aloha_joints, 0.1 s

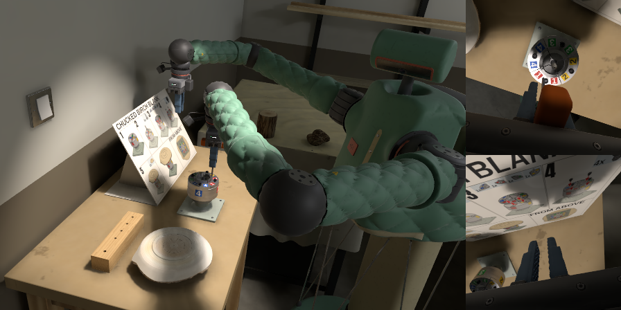R joints 107 62 -93 111 -79 98 -106, 706 -358 241, 0 0 -100, -43 -90 0, 14. L joints 99 27 -88 116 99 -92 73, 624 -42 189, 0 0 -100, -27 -96 0, 19. Torso joints 631. Camera 823 977 739, -22 -87 -45, -98 20 10
[1.722, 0.478, -1.533, 2.016, 1.725, -1.609, 1.270, 0.17, 1.864, 1.085, -1.632, 1.931, -1.379, 1.708, -1.842, 0.13, 0.631]

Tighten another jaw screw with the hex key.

[1.744, 0.475, -1.554, 2.033, 1.739, -1.582, 1.730, 0.00, 1.864, 1.084, -1.632, 1.931, -1.380, 1.708, -1.842, 0.13, 0.631]
